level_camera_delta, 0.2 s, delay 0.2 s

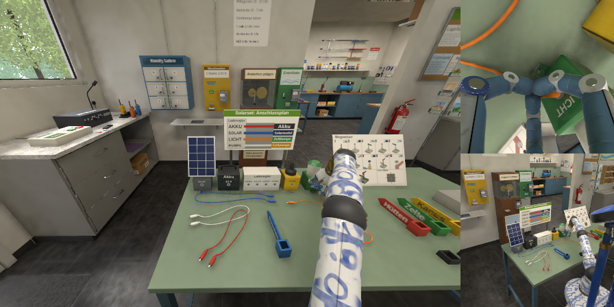R 460 527 646, -2 93 37, -3 -37 93, 3, tips 0 -12 133, 8 -2 129, -8 -1 129. Base. Camera 1328, 0 44 90, 100 0 0

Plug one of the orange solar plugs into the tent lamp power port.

R493501508505500500497t500515490i484497490m515497490 B500500500
